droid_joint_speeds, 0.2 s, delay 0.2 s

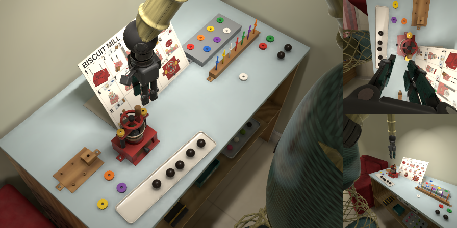R joints 145 -6 24 117 -19 -29 149, 634 3 1105, 0 0 -100, 94 -33 0, 32. Torso joints 792. Base. Camera 146 552 2062, 33 -46 -83, -81 -58 0

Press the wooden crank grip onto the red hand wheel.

done
